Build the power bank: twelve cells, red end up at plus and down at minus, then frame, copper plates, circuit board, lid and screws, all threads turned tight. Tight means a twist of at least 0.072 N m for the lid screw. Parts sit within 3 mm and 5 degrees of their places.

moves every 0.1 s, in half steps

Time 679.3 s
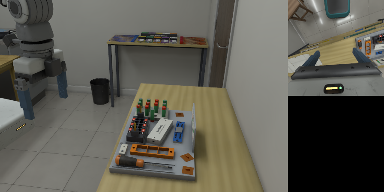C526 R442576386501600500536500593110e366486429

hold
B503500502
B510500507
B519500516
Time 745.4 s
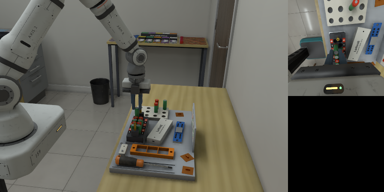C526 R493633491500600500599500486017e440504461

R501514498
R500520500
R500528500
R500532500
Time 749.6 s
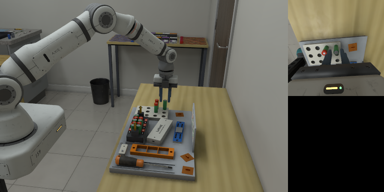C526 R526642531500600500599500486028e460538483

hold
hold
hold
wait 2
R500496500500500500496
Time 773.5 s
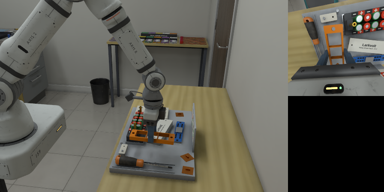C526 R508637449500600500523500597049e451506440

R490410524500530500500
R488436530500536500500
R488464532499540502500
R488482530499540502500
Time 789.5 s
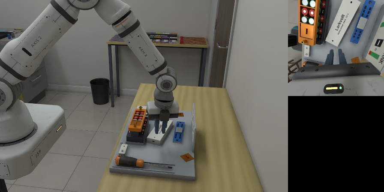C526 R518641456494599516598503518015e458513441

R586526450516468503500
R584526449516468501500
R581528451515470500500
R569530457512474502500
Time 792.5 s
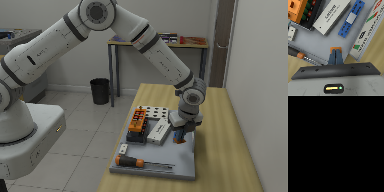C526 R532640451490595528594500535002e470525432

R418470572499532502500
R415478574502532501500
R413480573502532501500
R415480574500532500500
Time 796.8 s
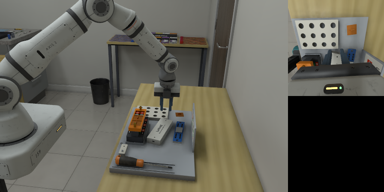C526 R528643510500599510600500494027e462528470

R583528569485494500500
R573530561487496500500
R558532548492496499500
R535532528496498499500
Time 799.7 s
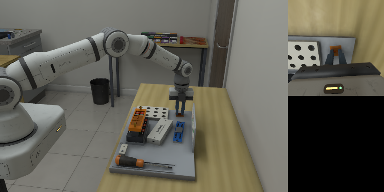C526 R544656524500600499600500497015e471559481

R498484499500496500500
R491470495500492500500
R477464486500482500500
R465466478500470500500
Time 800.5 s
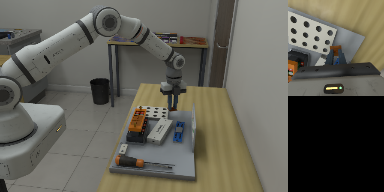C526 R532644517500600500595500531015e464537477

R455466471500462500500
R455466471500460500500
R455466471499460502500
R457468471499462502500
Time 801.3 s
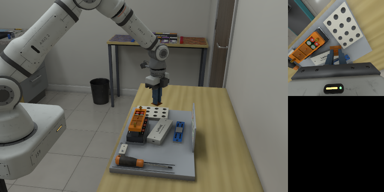C526 R513631505500600500563500578015e451515468

R455466471499460502500
R455466471499460502500
R457468471499462502500
R457472471500462500500
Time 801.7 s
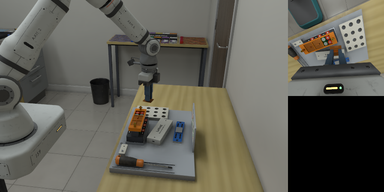C526 R504624499500600500538500592015e443506463

R457492471500462500500
R461518473500466500500
R474550483499478502500
R488566492499490502500
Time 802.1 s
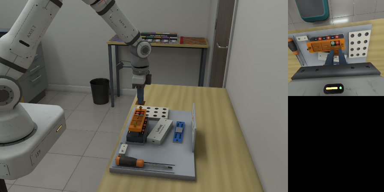C526 R496627494500600500516500599015e440503461

R496560499
R500538500
R500516500
hold
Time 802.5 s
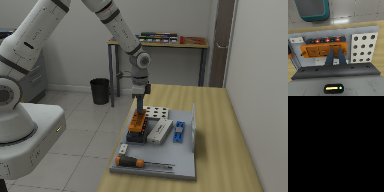C526 R496636493500600500514500599015e444507463

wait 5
R498500499
R498504499
R498506499
R500508500500502500500
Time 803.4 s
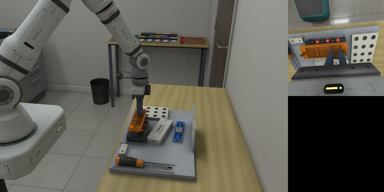C526 R496637493500600500515500599015e444507464

R500508500
R500508500
R500506500
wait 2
R498502499
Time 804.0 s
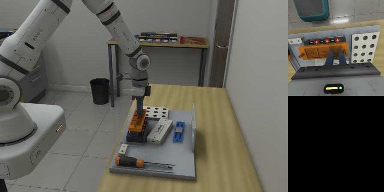C526 R496638493500600500515500599015e445508464

R498500499500500500510
R498500499500500500508
hold
hold
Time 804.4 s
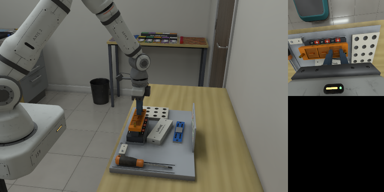C526 R496638493500600500515500599023e445508464

R502498501
R503488499
R509478497500500500529
R536482493
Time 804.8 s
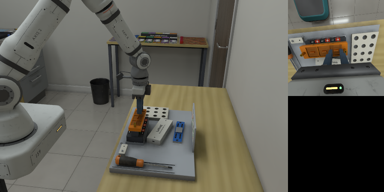C526 R496636493500600500515500599023e444507463

R565494487500502500500
R585514483500504500500
R592526483500506500500
R592532481
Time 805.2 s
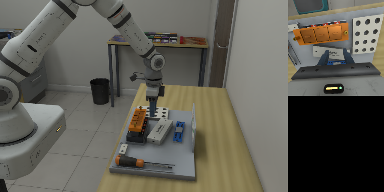C526 R512638490500600500518500598051e453514462

R592532481500504500500
R592532481501504498500
R588532482499504497500
R572534485499504497500
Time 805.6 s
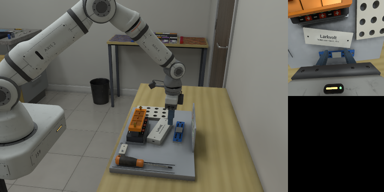C526 R532644486500600500521500598052e465527460

R554534490
R529530495
R511522499500500500500
R502512501
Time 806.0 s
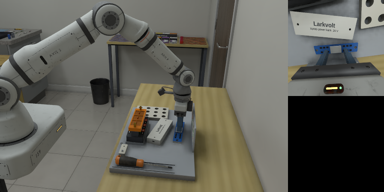C526 R539651484500600500522500598052e471535460

hold
hold
hold
hold
R498504499
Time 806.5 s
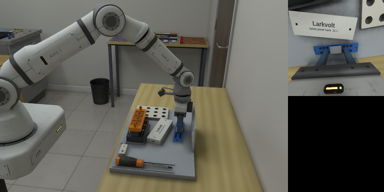C526 R539651484500600500522500598052e471535460

R496510499
R496514499
R498512499500502500500
hold
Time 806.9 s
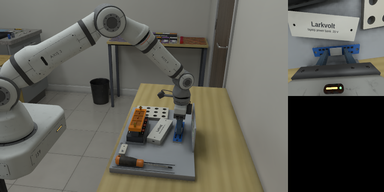C526 R539654484500600500523500597052e471536461

hold
R498500499500500500483
hold
R500500500
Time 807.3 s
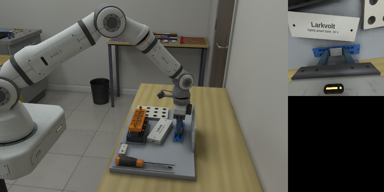C526 R539654484500600500523500597042e471536461

hold
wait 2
R500498500500500500495
R497484501
R494466500
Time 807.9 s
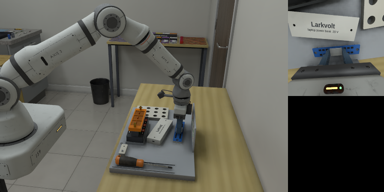C526 R539653484500600500523500597039e471536460

R475442498500498500500
R456428499
R431432499500496500500
R411446496500494500500
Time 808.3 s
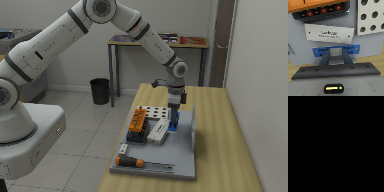C526 R530640484500600500521500598039e463523459

R401456495500494500500
R401458495499496502500
R401458495499496502500
R403462496499496502500
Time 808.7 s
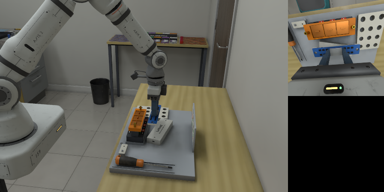C526 R509631483501600500517500598039e448508457

R413474497499496502500
R429490498500496500500
R459506497
R484516499
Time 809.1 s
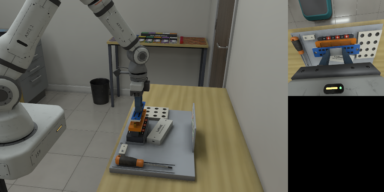C526 R494629483501600500515500599039e439501456

R498514499501500503500
hold
hold
hold
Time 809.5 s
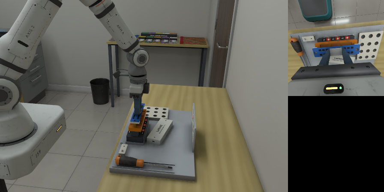C526 R494630483500600500515500599039e440502456

hold
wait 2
R500502500
R499506502
R499508502
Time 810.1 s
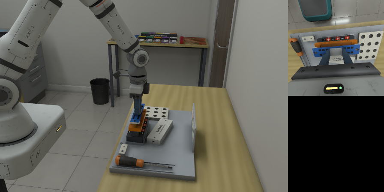C526 R494631483500600500515500599039e440502456

R500510500
R500512500
R500512500
R500510500
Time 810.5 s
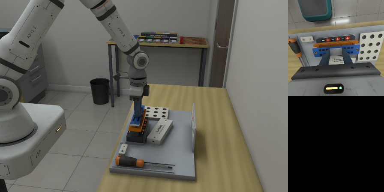C526 R494633483500600500515500599039e442503457

R500510500
R500512500
R500512500
hold
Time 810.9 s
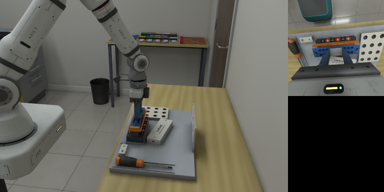C526 R494636483500600500515500599039e443504458

R500506500
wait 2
R500502500
R500500500500500500510
R500500500500500500508
hold
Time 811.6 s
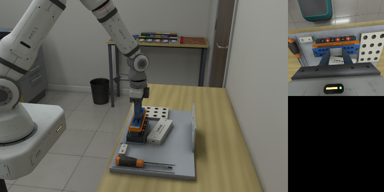C526 R494636483500600500515500599041e443504458

hold
R500498500
R500484500500498500500
R502470501500494500522
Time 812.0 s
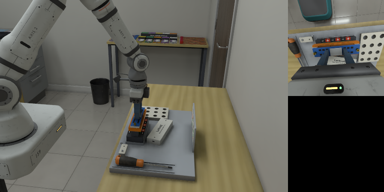C526 R494635483500600500514500599047e442504458

R510470501500484500500
R519482500500472500500
R525494500500464500500
R525502500500462500500
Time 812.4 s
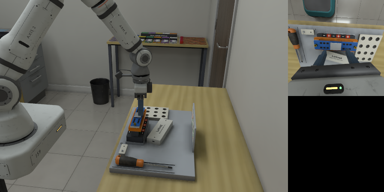C526 R498630483500600500496500600068e442503456

R525506502500462500500
R525506502500462500500
R525506500500462500500
R525504500500462500500
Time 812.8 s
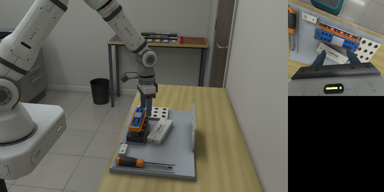C526 R503631483500600500469500595069e445505457

R523506499500462500500
R525506502500462500500
R525506502500462500500
R525506502500462500500
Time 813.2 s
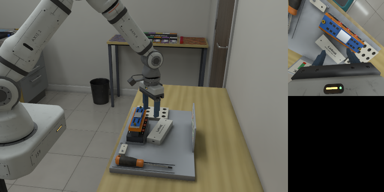C526 R508633483500600500444500583069e449508457

R525506500500462500500
R525504500500462500500
R523504499500462500500
R525508502500462500500
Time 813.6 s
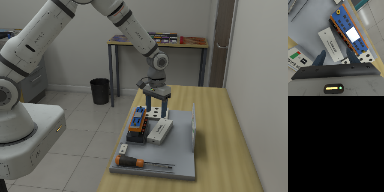C526 R513634483500600500423500564069e452511458

R525516502500462500500
R523530501500464500500
R517550499500472500500
R511564499500482500500
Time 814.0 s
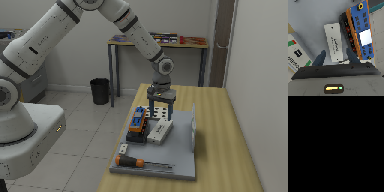C526 R518640483500600500409500542069e457517459

R506554502
R502534501501498498500
R498514499
hold
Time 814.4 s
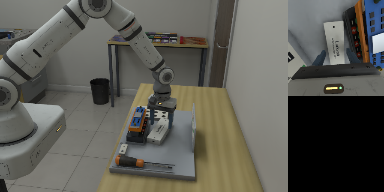C526 R519648483500600500408500539069e461521460

hold
R500500500
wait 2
R500506500
R498514499
R498522499
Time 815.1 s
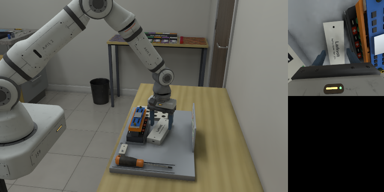C526 R519650483500600500408500539069e462522460

R500522500
R500518500
R500514500
hold
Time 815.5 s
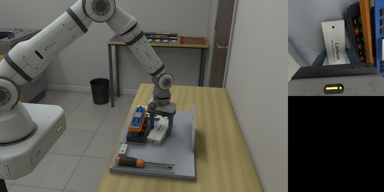C526 R519654483500600500408500539069e463525461

R500502500
R500500500500500500483
hold
hold
hold
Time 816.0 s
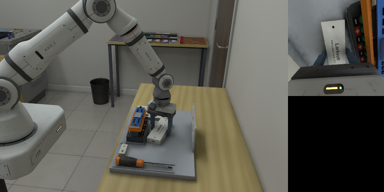C526 R519655483500600500408500539059e464525461

R498498499
hold
R500496500
R500482500
